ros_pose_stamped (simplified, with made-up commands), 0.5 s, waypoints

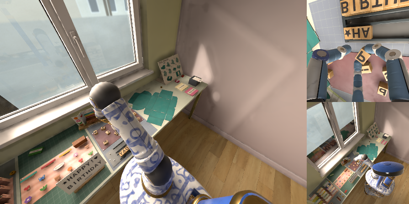R 439 -67 828, -25 -36 -90, 54 72 -43, 33, tips 0 -24 147, 22 12 147, -22 12 147. Base. Head -46 44. Camera -2 92 1536, 50 -52 -69, -72 -69 0
pose: {position: {x: 0.4386, y: -0.0667, z: 0.8280}, orientation: {x: -0.309, y: -0.925, z: 0.213, w: 0.064}}
gripper: {position: 0.0329}
thumb: {thumb_x: 0.0000, thumb_y: -0.0238, thumb_z: 0.1465}
index: {index_x: 0.0216, index_y: 0.0116, index_z: 0.1469}
middle: {middle_x: -0.0216, middle_y: 0.0124, middle_z: 0.1468}
base: {forward: 0.0000, left: 0.0000, turn_left: 0.000}
head: {pan: -0.803, tilt: 0.767}

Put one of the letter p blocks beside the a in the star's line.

pose: {position: {x: 0.3961, y: -0.0377, z: 0.8230}, orientation: {x: -0.008, y: -0.975, z: 0.221, w: -0.002}}
gripper: {position: 0.0177}
thumb: {thumb_x: 0.0000, thumb_y: -0.0245, thumb_z: 0.1471}
index: {index_x: 0.0176, index_y: 0.0116, index_z: 0.1459}
middle: {middle_x: -0.0177, middle_y: 0.0104, middle_z: 0.1458}
